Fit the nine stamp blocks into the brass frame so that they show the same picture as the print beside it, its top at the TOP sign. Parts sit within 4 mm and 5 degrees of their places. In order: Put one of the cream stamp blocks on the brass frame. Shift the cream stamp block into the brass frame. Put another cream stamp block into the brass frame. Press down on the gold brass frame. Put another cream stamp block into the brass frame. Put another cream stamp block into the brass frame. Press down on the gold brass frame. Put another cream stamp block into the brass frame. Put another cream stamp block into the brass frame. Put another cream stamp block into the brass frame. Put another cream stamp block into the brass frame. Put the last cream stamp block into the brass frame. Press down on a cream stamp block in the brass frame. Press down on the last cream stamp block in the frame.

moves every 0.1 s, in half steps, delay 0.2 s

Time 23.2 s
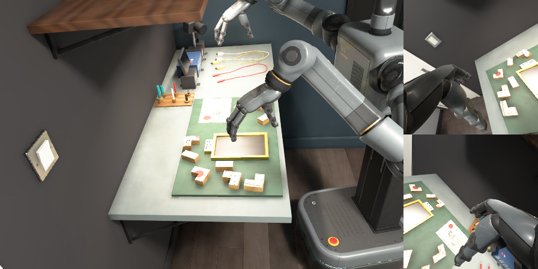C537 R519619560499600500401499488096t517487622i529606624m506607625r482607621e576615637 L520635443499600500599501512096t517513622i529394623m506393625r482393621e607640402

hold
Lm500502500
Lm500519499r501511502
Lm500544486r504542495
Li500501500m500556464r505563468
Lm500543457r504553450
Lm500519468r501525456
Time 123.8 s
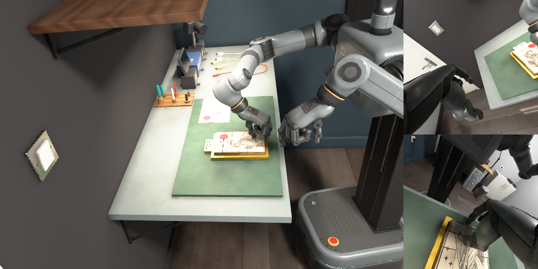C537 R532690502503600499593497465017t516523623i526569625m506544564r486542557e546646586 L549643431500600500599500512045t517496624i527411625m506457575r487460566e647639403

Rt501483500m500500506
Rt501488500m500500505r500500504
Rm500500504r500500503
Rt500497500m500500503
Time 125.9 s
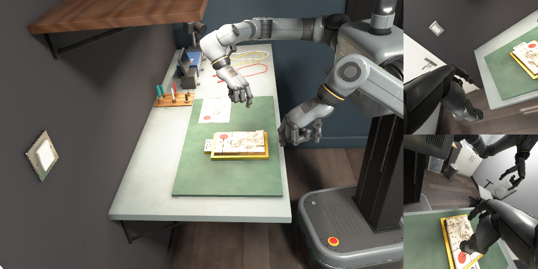C537 R512659520500600499545499411035t517511624i527581625m506544575r487540567e552629611 L549642431500600500599500512045t517496624i527411625m506457575r487460566e647639403

R430502566501578502500e532482551
R443500555503566501500e524482535
R457500539503548501500e518486522
R477502521500526500500
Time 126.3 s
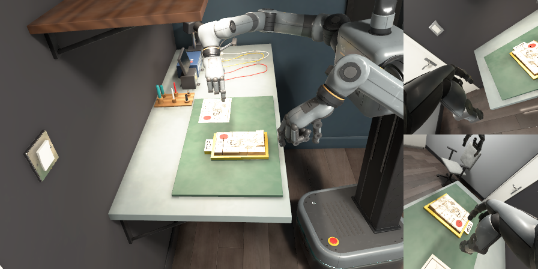C537 R496659535500600500486500401035t517511624i527581625m506544575r487540567e559626622 L549642431500600500599500512045t517496624i527411625m506457575r487460566e647639403

hold
R498500501
hold
hold
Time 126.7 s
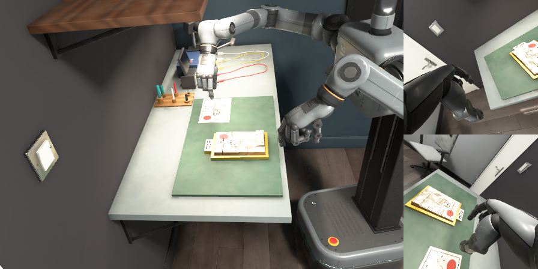C537 R492659539500600500469500405035t517511624i527581625m506544575r487540567e560625623 L549643431500600500599500512045t517496624i527411625m506457575r487460566e647639403

R508504494i500499500
R519510484t500504500i500495500
R541524466
R560536450t500504500i500495500
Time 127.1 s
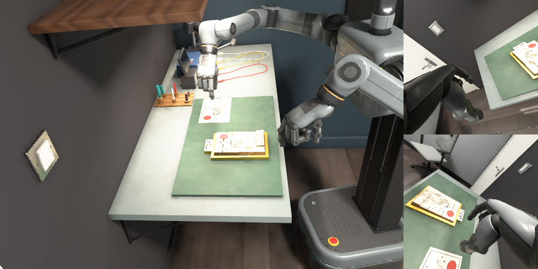C537 R494660537500600500470500405033t517512624i527580625m506544575r487540567e560626624 L549643431500600500599500512045t517496624i527411625m506457575r487460566e647639403

R572544438t500504500i500496500
R576546433i500496500
R577546435500500500500t500504500i500496500
R575546436t500504500i500496500
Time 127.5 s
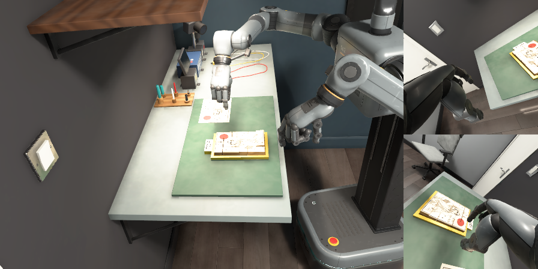C537 R508669524500600501469501405026t517517624i526574625m506544575r487540567e560629624 L549642431500600500599500512045t517496624i527411625m506457575r487460566e647639403

R577546435t500504500i500496500
R573544437t500504500i500496500e483522475
R563544446t500504500i500496500e484518477
R548540458t500504500i500496500e487522478
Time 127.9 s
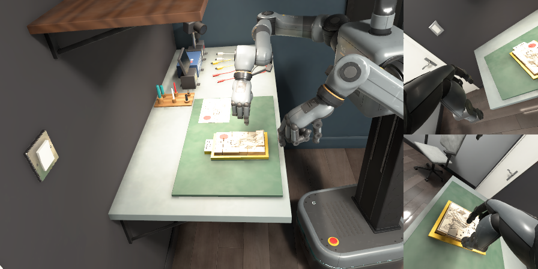C537 R525679510500600501469501405019t517521624i526569625m506544575r487540567e557633620 L549642431500600500599500512045t517496624i527411625m506457575r487460566e647638403

R529528477t500504500i500496500
R510514493t500504500i500496500
R503508501t500505500i500496500
Ri500496500
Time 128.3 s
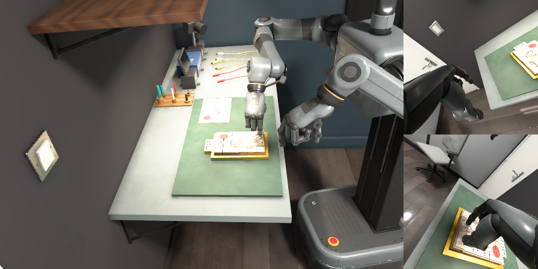C537 R532685504500600501469501405013t517525624i525565625m506544575r487540567e555636616 L549642431500600500599500512045t517496624i527411625m506457575r487460566e647638403

Rt500505500i500496500
R500500500t500505500i500496500
Rt500505500i500496500
Rt500505500i500496500
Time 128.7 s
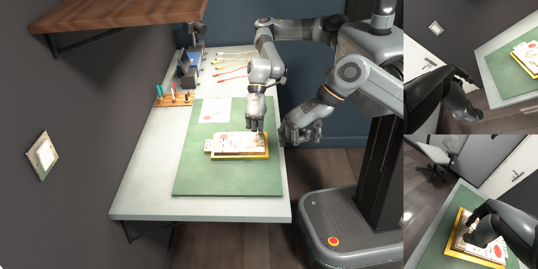C537 R532686504500600501469501405004t517531624i525559625m506544575r487540567e555637616 L549643431500600500599500512045t517496624i527411625m506457575r487460566e647639403

Rt500505500i500495500
R500502500t500505500i500495500
R498504501t500505500i500495500
R498508501t500505500
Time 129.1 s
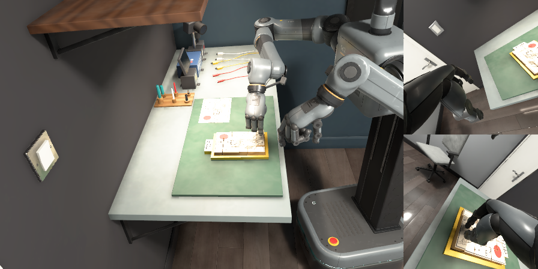C537 R532686504500600501469501405000t517537624i524554625m506544575r487540567e555637616 L549643431500600500599500512045t517496624i527411625m506457575r487460566e647639403

R500510500t500503499i500496499
R500510500t501510497i499489496m500500498r500500498
R500508500498500501500t502516494i499483493m500500497r500500497
R500508500t501508498i500492497r500500497
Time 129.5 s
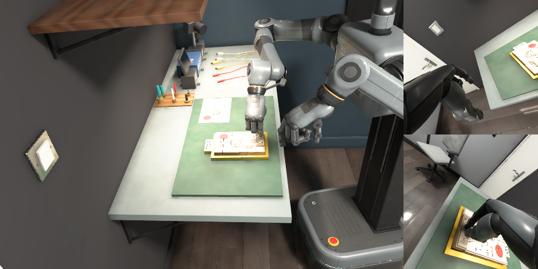C537 R532688504500600501469501405000t517540624i524551625m506544574r487540566e555638616 L549643431500600500599500512045t517496624i527411625m506457575r487460566e647639403

R501508502t501503499i500496499m500500497r500500497
R500506500i500497499m500500497r500500497
R500506500i500497499m500500497
R500506500t501503499i500497499r500501499
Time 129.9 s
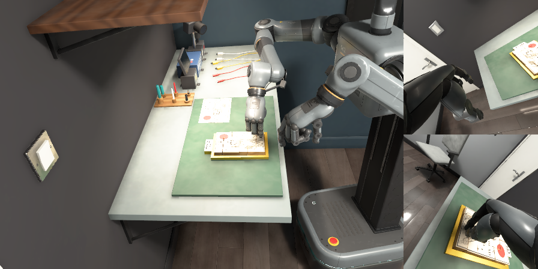C537 R532689505500600500469500405000t516540624i524551625m506544570r487540562e556639617 L549642431500600500599500512045t517496624i527411625m506457575r487460566e647639403

R500506500
R500504500
R500506500t501504498i500496498
Rt502512495i499488495
R501502502t503519492i499482491m500500499r500500499
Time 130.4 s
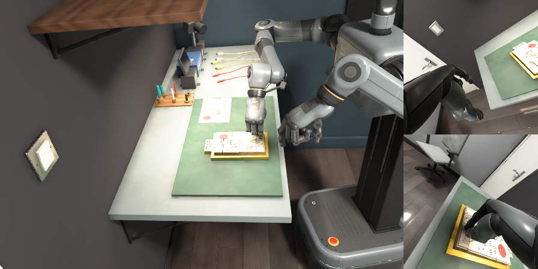C537 R532690504499600500469500405000t516540623i524551625m506544569r487541561e556640616 L549642431500600500599500512045t517496624i527411625m506457575r487460566e647639403

R500496500t503520491i498481490m500500497r500500497
R500490500t504517494i499484492
R500488500t505517494i499484492m500500497r500501498
R500488500t506517493i499483491m500501498r500501498
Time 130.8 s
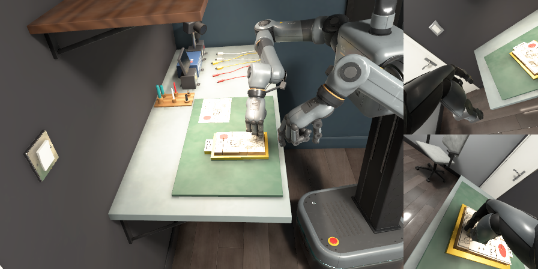C537 R532690504500600500469500405000t513543622i524548624m506544567r487541559e556639617 L549643431500600500599500512045t517496624i527411625m506457575r487460566e647639403

R500488500t506518493i499482491m500501498
R500488500
R500488500
R500488500t505516493i499483491m500500499r500501499
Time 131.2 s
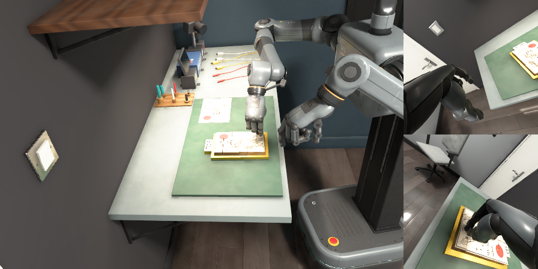C537 R532687504500600500469500405000t513544622i524548624m506545564r487542557e555638617 L549642431500600500599500512045t517496624i527411625m506457575r487460566e647639403

R501492502t504509497i499491496m500500497r500501498
Rt503500500i500499500r500501498
Rt503499500i500501500m500500501r500500501
Rm500499504r500499503
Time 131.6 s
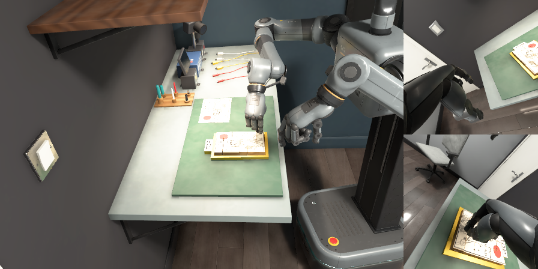C537 R532685505500600500469500405000t513544622i524548624m506545562r486543556e555637617 L549643431500600500599500512045t517496624i527411625m506457575r487460566e647639403

Rt502501499i500500499m500499506r500498505
Rt502501500i500503501m500499506r500498505
Rt502502499i500503501m500500505r500499505
Rm500500504r500499503
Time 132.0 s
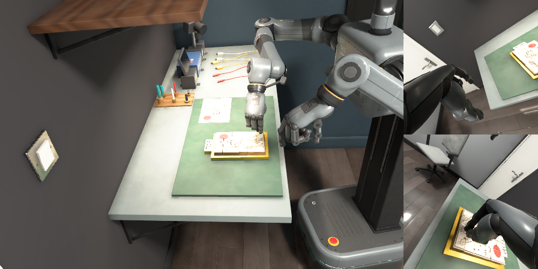C537 R532685505500600500469500405000t513540623i523547624m506544565r487542558e555637617 L549643431500600500599500512045t517496624i527411625m506457575r487460566e647639403

Rt502503499i500501500m500500502
R498498501
R490492507t501496501i500508502m500500501r500500501
R478480518t501483501i502522503m500500503r500500502
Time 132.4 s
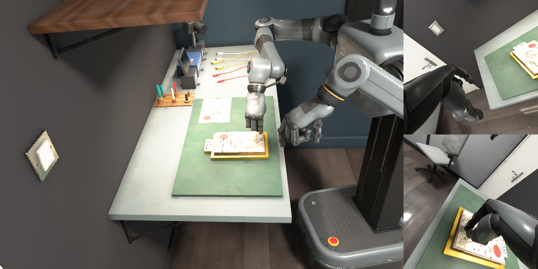C537 R532685505500600500469500405000t514540622i524548624m506544571r487541563e555637617 L549643431500600500599500512045t517496624i527411625m506457575r487460566e647639403

R452458542t500475501i503530502m500500504r500500504
R425438564t501478500
R409426579t501488499i501513498
R404422581502500499500
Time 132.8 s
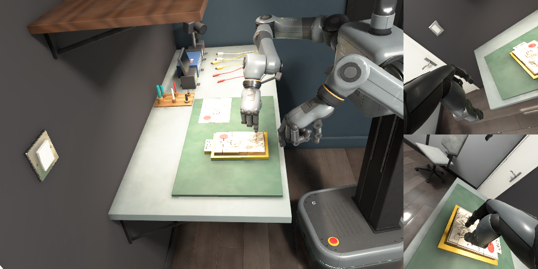C537 R524679511499600500469500405018t514522624i526570627m506544574r487540566e558632621 L549643431500600500599500512045t517496624i527411625m506457575r487460566e647639403

R402426582t501499500i500501499
R408436579
R422460568t501501501
R439482553i500499500e498494496
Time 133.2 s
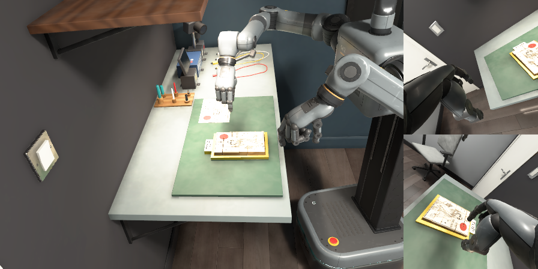C537 R503662529500600500469500405030t515515623i526578625m506544575r487541567e560626624 L549643431500600500599500512045t517496624i527411625m506457575r487460566e647639403

R466494530e495494494
R487498511500502500500t501501500e499494498
Re500498500
hold
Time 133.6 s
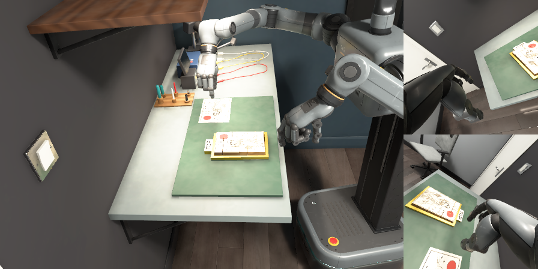C537 R492658538500600500469500405028t516516624i526577625m506544575r487541567e560625623 L549643431500600500599500512045t517496624i527411625m506457575r487460566e647639403

hold
hold
hold
hold
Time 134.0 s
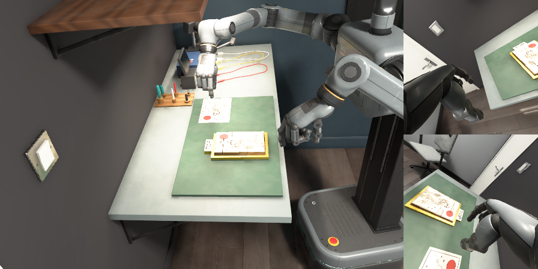C537 R492658538500600500469500405028t517516624i526577625m506544575r487541567e560625623 L549642431500600500599500512045t517496624i527411625m506457575r487460566e647639403

hold
hold
hold
hold
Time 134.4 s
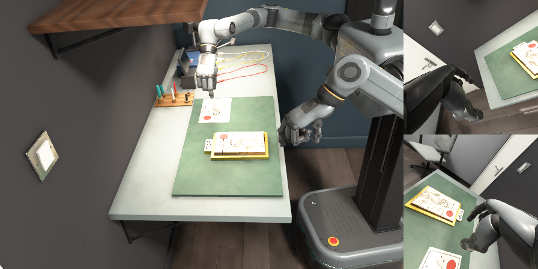C537 R492658538500600500469500405028t517516624i526577625m506544575r487541567e560625623 L549643431500600500599500512045t517496624i527411625m506457575r487460566e647639403

hold
hold
hold
hold
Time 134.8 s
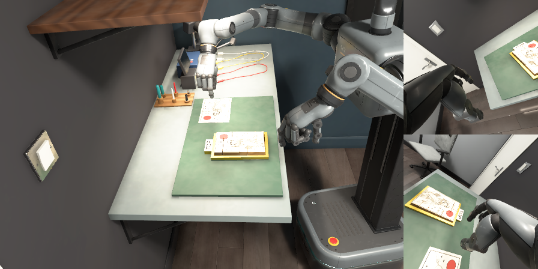C537 R492658538500600500469500405028t517516624i526577625m506544575r487541567e560625623 L549643431500600500599500512045t517496624i527411625m506457575r487460566e647639403

done
